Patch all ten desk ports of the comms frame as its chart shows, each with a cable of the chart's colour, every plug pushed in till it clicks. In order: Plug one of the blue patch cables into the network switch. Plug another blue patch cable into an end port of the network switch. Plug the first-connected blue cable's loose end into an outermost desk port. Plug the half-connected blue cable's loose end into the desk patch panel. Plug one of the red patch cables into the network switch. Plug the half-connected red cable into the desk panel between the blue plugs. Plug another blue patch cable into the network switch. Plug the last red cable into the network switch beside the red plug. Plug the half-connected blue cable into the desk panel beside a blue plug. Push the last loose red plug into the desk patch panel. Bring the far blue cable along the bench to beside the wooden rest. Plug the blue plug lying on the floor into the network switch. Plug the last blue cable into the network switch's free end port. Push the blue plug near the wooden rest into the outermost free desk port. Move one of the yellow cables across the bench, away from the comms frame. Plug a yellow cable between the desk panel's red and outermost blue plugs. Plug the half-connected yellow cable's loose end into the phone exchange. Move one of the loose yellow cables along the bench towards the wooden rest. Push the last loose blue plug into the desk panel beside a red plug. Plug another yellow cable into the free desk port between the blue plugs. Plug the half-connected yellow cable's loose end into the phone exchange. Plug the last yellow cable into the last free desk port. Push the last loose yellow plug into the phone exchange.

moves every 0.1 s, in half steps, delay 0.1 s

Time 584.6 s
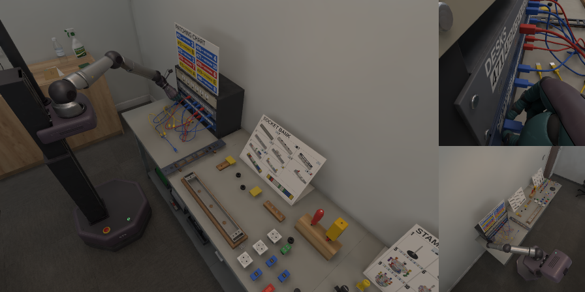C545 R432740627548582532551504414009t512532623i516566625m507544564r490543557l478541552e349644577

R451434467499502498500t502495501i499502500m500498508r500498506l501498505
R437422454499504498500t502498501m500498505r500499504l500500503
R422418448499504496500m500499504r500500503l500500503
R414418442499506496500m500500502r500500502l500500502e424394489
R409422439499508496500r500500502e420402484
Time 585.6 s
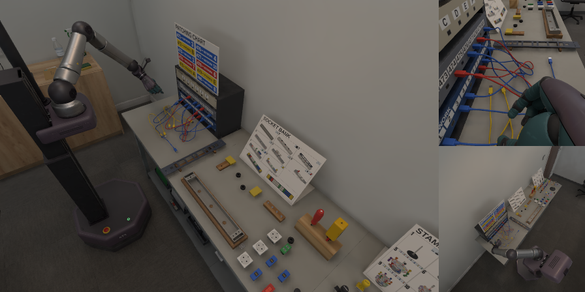C545 R402711604555579526542501409014t515526624i515568625m507543573r490541566l479539559e324606572

R485468386498542499500
R498476386498544501500
R507482388500546500500
R509484389500546500500
R509486389500544500500e542478473
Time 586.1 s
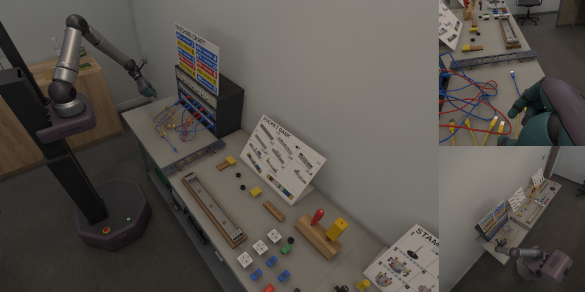C545 R400705580561579508513501401014t515526624i515568625m506543574r490540566l478539560e324597566

R509484389500544500500
R512488390500544500500e555480467
R517492393500546500500e560486470
R524504395499546502500e569498473
R532516401501544502500e580508474
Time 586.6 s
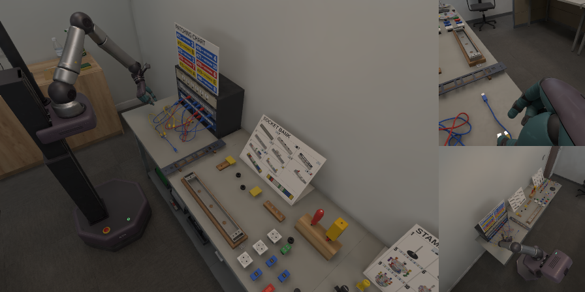C545 R403702556560579488479501402014t515526624i515568625m506543574r490540566l478539560e334592559

R541534407500544500500e597524476
R551546412500544500500e610538476
R561560416500544500500e621554473
R566570418500544500500e627566463
R568576420500544500500e628576454
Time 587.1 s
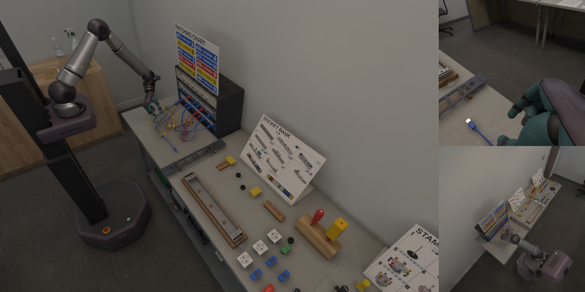C545 R413711536552579469449500414014t515526624i515568625m506543574r490540566l478539560e354597554

R568578420500544500500e625582443
R564580425500540500500e616586435
R558582433502536499500e602590437
R545584447502528499500e580590447
R534582461502520499500e564586454
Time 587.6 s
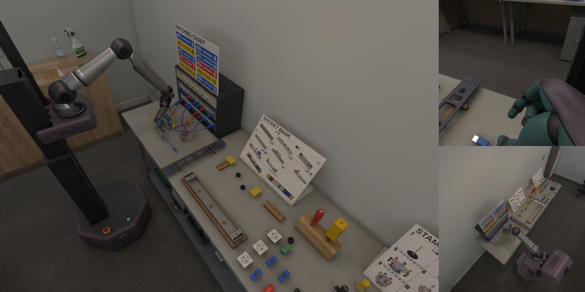C545 R426729520540579454425500434014t515526624i515568625m506543574r490540566l478539560e380615542

R519576474500512500500e545578470
R512566484500508500500
R506554492
R501542496
R499524498
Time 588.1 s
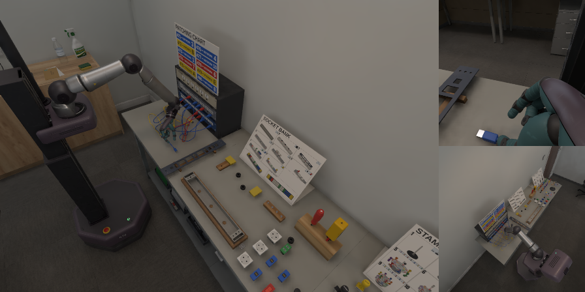C545 R430744516536579451419499441014t515526624i515568625m506543574r490540566l478539560e390631536

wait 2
R499500498
hold
R501502496
R507516490
R517532478
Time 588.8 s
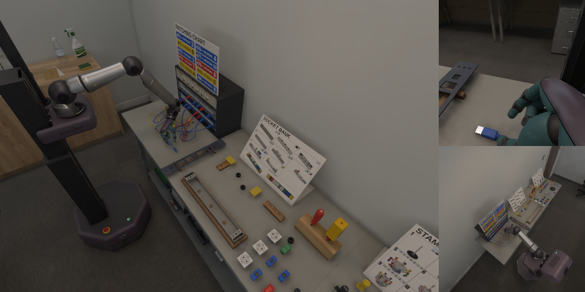C545 R431746515536579451420500441014t515526624i515568625m506543574r490540566l478539560e391634536

R521542473
R521544473
R515536479
R510526483
R505514490
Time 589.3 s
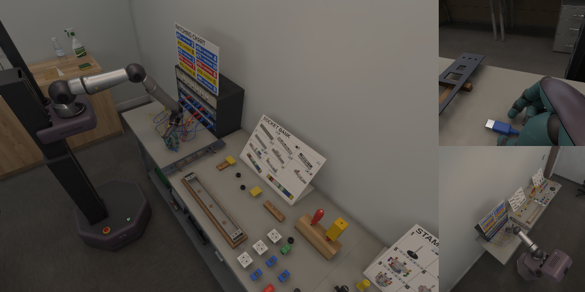C545 R435755511536579451419500441014t515526624i515568625m506543574r490540566l478539560e393642534

hold
hold
hold
Rt499504500i500496500
hold
Rt499505500i500496500
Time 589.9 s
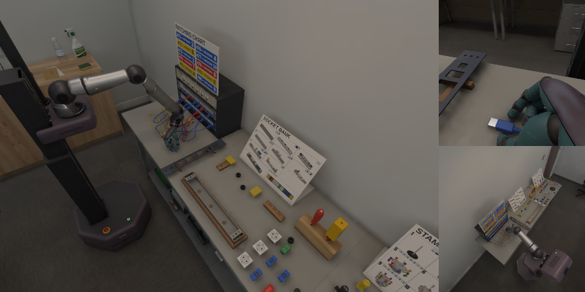C545 R435756510536579451420500440012t516528624i515567625m506543574r490540566l478539560e394644533

R498500499t499505500i500496500
Rt499505500i500496500
Rt499505500i501495500
Rt499505500i501495500
Ri500497500
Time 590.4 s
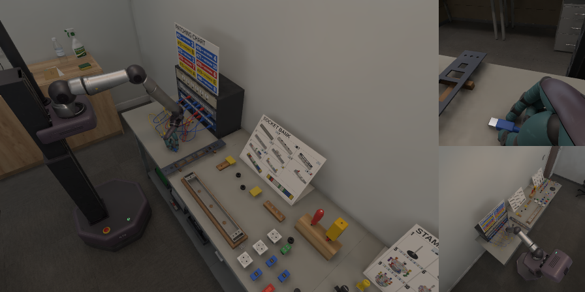C545 R435756510536579451420500441003t516534625i516561626m506543574r490540566l478539560e394644533

Rt499506498i500495498r500500499
Rt500512495i502490496m500500497r500500497l501501498
Rt500516494i502486495l501501497
Rt499510496i501491497m500500497r500500497
Rt499505498i501494498m500500497r500500497l501500498
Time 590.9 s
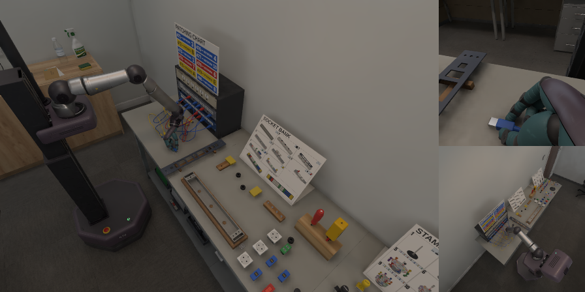C545 R435756510536579451420500441001t516536624i516560625m506544571r490540563l479540557e394644533

Rm500500497r500500497l500500498
Rm500500497r500500497l500500498
Rm500500497l500500498
hold
Rm500500497r500501499l500501498
R498488499
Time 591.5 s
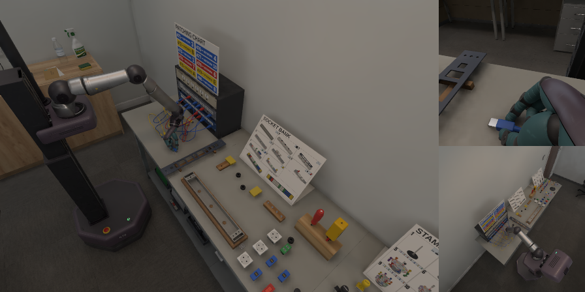C545 R435756510536579451420500441002t516535624i516560625m506544566r490540559l479540554e394644533

R496470499500498500500
R492440502500492500500t500507499r500501499
R483412507500486500500e477406513
R475390514500476500500
R466378518499468498500
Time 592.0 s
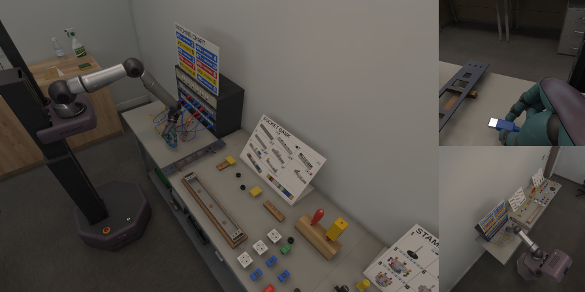C545 R434746511539579453423500436002t516535625i516560625m506544565r490542558l478541552e392635534

R458376527499462498500
R452378535499458498500
R448388549498456499500t501507498i500495499
R445398560498454499500
R442410571498454499500t502507497i501493498
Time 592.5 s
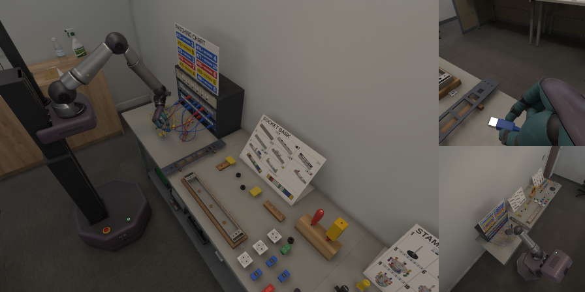C545 R425720519552579467445501416002t516535625i516561625m506544565r490542558l478541552e379606537

R440416578499454498500t501508497i501491497r500501499l500501499
R439424583499456498500t501509497i502490497m500501499
R439426584499456496500t500506498i501494498e417438508
R442432588499456496500e421448507
R446440595499454498500m500500501l501500501
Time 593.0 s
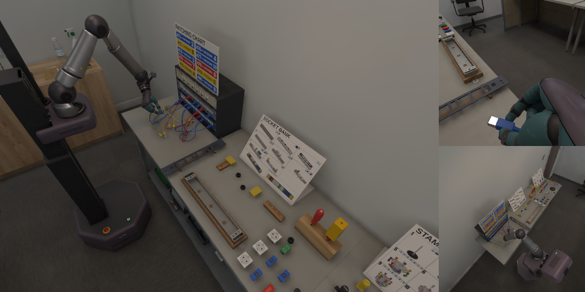C545 R413702537562577486477501403002t517535624i516560625m506545564r490543557l478542551e360589539

R453452603499454498500
R462466611500454500500
R468480620500454500500
R474492624500456500500
R479502627500458500500
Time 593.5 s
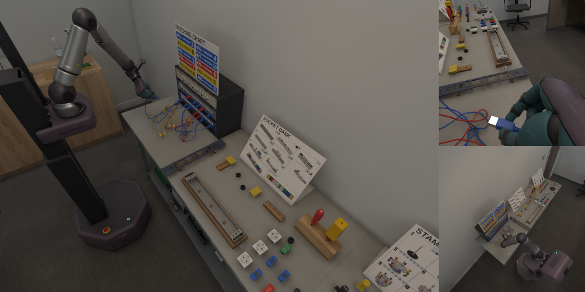C545 R404694562563577507511500401002t517535624i516560625m506545565r490543557l479542552e348583541

R486508629500460500500
R496516628501462502500
R507524625501464502500
R525538620499470504500t501507498i501492498
R545550610499476504500t500509497i501491497m500500499l500500499
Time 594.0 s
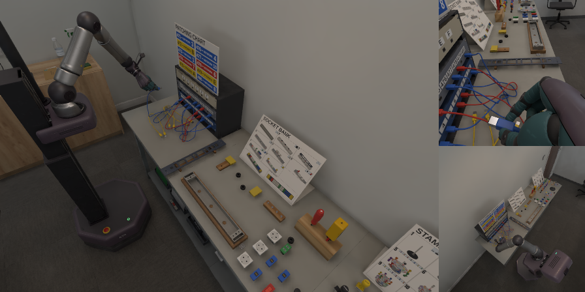C545 R402697591558578524539500408002t517535624i516560625m506545565r490543557l479542552e347589550

R558560598499484504500t501510497i502489497r500500499
R566564585499488502500t501512496i502488496m500500499
R567562572499492502500t501513496i502487496m500500499
R564556563t501514496i502486495
R557546552501496502500
